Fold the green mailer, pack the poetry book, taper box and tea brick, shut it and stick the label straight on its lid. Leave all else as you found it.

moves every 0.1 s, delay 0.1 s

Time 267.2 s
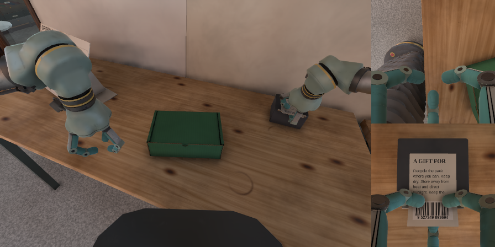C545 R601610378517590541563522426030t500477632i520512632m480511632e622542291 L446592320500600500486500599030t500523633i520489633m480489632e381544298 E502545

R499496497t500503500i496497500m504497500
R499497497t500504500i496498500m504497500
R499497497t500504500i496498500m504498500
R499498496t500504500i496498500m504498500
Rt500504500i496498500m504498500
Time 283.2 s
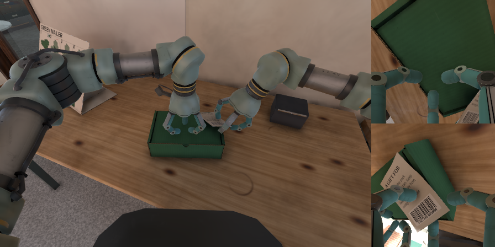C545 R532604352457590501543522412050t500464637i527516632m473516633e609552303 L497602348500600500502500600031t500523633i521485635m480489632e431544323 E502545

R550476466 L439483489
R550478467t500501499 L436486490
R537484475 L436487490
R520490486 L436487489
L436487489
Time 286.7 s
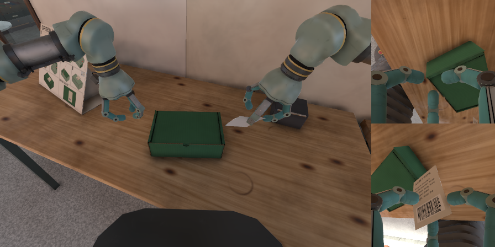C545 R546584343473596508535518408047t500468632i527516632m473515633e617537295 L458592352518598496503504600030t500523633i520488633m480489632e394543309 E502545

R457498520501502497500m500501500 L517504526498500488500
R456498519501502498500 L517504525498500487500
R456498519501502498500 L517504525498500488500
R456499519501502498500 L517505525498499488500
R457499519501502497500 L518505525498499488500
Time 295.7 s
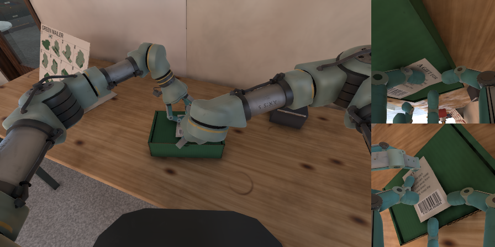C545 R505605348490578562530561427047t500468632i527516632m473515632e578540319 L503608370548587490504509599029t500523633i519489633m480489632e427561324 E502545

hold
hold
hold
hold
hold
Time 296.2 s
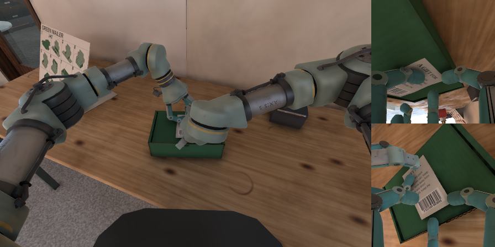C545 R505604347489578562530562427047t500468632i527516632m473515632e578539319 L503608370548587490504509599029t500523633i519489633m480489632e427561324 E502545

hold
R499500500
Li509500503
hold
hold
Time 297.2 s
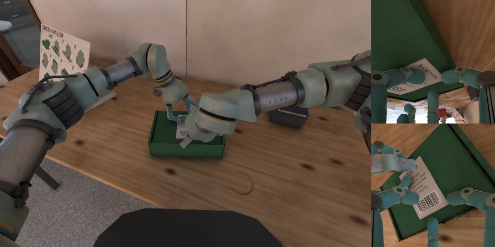C545 R509604347485583553532555423047t500468632i527516632m473516632e588541316 L503608369548587490504509599029t500523633i519489633m480489632e428561324 E502545

R541506515471486513500
R534513520472487513500 L499504499
R524518518477489511500 Li508500503
R517520514483491509500
R509519507490494505500 Li507500503
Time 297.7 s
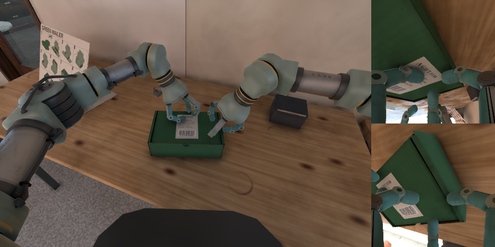C545 R525607353462592511540527412047t500468632i527516632m473516632e606550307 L503608369548587490504509599030t500523633i521489633m480489632e427561324 E502545

R503517502
R499511499
hold
R500506498m500500501 Li507500503
Rt500500502 Li507500503
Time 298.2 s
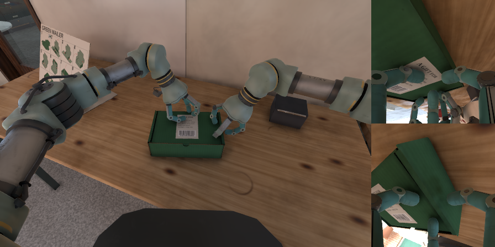C545 R528612355457590501543522413047t500469631i527516632m473515632e605554307 L503608370548587490504509600030t500523633i520489633m480489632e427561324 E502545

Rt500500503 Li506500503
Rm500501501 L499505499500500500500
Rt500500503 L499505498502500506500
Rt500499503m500501501 L499506496504501514500
L500506494505501520500i507499503
Rt500499504 L499506493505500523500
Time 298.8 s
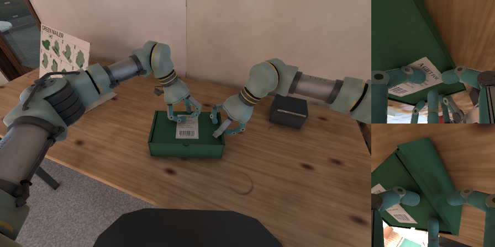C545 R528612355457590502543522413046t500469631i527516632m473516632e605554307 L503609369539592492504507600028t500523633i519490632m480489632e429559324 E502545

L498505493505500523500i508497503e527482504
Rt500498504m500500501 L497505492505500523500
Rt500498504m500500501 L497505488504500521500i507495504
L498505484504500518500i506495503
Rt500497504 L498504478
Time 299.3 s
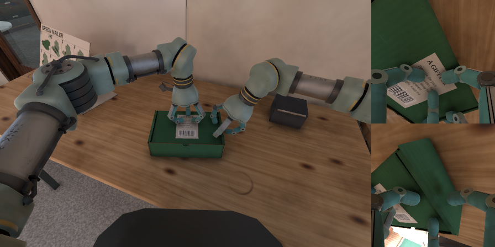C545 R528612355457590502543523413046t500469632i527516632m473516633e605554307 L501610366507600499503501600030t500523633i522491633m480489632e439550326 E502545

L497504474501500505500t500501500i504495503
Rt500497504 L497504470i502495503
L497504470
L498504469i501495503
L499504471i501495503
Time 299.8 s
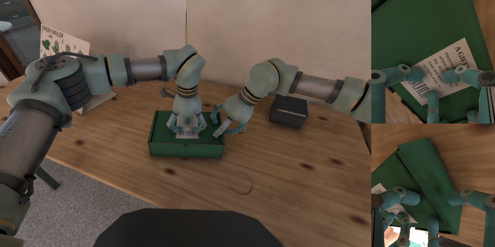C545 R528612355457590502543523413046t500469632i527516632m473516633e606554307 L501611355500600501503499600032t500523632i523489633m480489632e437547326 E502545

Rt500496504 L499503478i501495503
Lt500500501i501496503
Li501496503
Li501496503
hold
R500504498m500501500 L499500499i500496503
R502492498 L499488498i500497503
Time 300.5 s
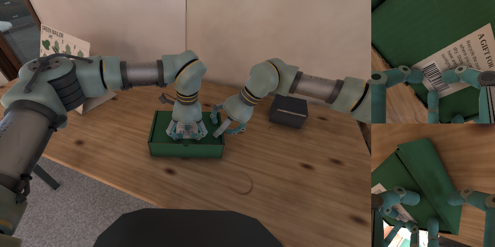C545 R528612355457590502543523413046t500469632i527516632m473516633e606554307 L501611349500600501503499600031t500523633i521488633m480489632e434548325 E502545

R507477496t500496505 L497474497
R518466490 L486463495i500499500
R529460481t500501499m500499500 L472461493i499503498
R541466472t500503496 L455469490i499503497
R547471468 L445478489
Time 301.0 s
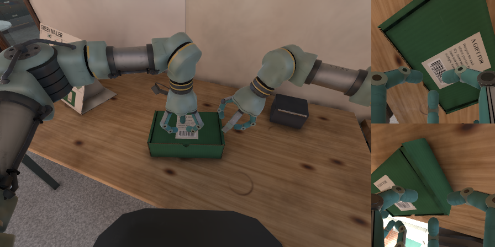C545 R535602351458591501543521412048t500466636i527516632m473516633e610549303 L495600347500600500503500600031t500523633i521487634m480489632e430541323 E502545

R551476466 L438484489
R549479468 L436487490
R534485477 L436487490
R517492488 L437487489
R503497496 L437487489
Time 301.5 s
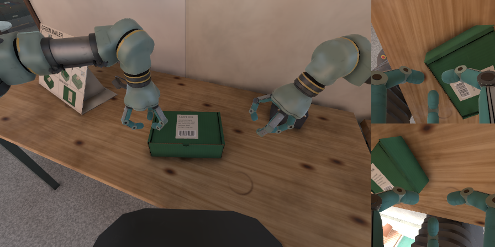C545 R554593339458591501543521412047t500468633i527516632m473515633e626544287 L469593343501600500503500600030t500523633i520488633m480489632e406536315 E502545

L440488490
L457491492
hold
L495498498500500501500
hold
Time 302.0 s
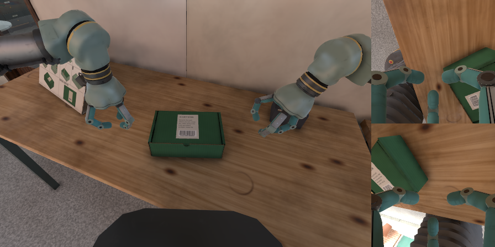C545 R555593339458591501544521412047t500468633i527516632m473515633e627544286 L450590340501600500503500600030t500523633i520488633m480489632e390534304 E502545

hold
L500499499
hold
L499499498
R499498498 L499499499
L499499499
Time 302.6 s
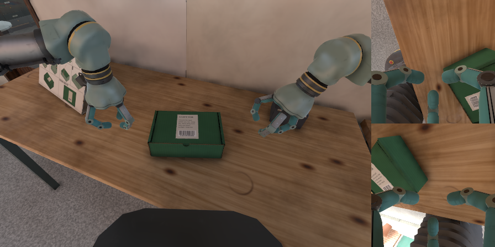C545 R555593339458591501544521412047t500468633i527516632m473515633e627544286 L450590340500600500503500600030t500523633i520488633m480489632e390533304 E502545

hold
hold
hold
hold
hold
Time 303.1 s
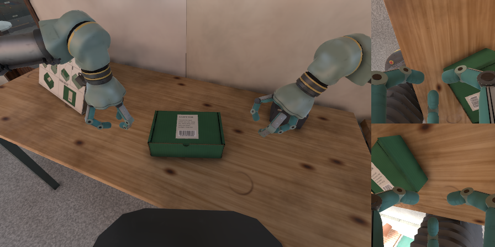C545 R555593339458591501544521412047t500468633i527516632m473515633e627544286 L450590340500600500503500600030t500523633i520488633m480489632e389533304 E502545

hold
hold
hold
hold
hold
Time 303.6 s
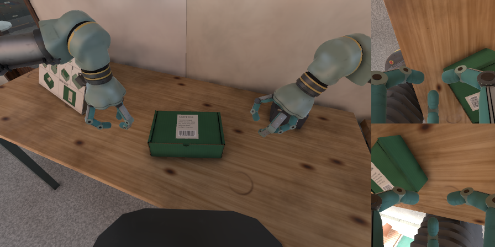C545 R555592339458591501544521412047t500468633i527516632m473515633e627544286 L450590340500600500503500600030t500523633i520488633m480489632e389533304 E502545

done
